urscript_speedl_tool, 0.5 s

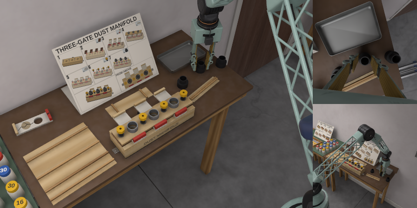R 227 1079 1150, 0 100 1, 99 0 16, 50. Camera 1117, 1 77 64, 100 -1 0

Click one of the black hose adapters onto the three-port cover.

speedl(in_tool([-0.032, -0.035, -0.104, 0.00, -0.02, -0.14]), a=5)
rq_move(195)
